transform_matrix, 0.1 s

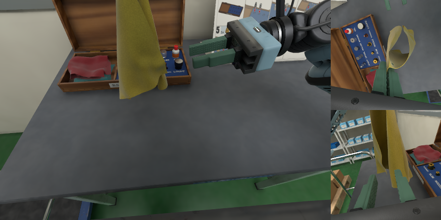R 480 -86 197, 1 98 -22, 100 -1 1, 33. L 520 40 338, 17 -11 -98, -84 50 -20, 2. Base. Head -4 53. Camera 230 -5 355, 60 -4 -80, -7 -100 0
right matrix: -0.004 1.000 0.008 0.480 0.216 -0.007 0.976 -0.086 0.976 0.006 -0.216 0.197; gripper: 0.033
left matrix: -0.515 -0.841 0.167 0.520 -0.857 0.504 -0.106 0.040 0.005 -0.198 -0.980 0.338; gripper: 0.002
base: 0.000 0.000 0.000
head: -0.069 0.926

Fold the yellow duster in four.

right matrix: -0.006 1.000 0.000 0.479 0.207 0.001 0.978 -0.084 0.978 0.006 -0.207 0.196; gripper: 0.030
left matrix: -0.587 -0.794 0.157 0.522 -0.809 0.575 -0.120 0.038 0.005 -0.198 -0.980 0.338; gripper: 0.000
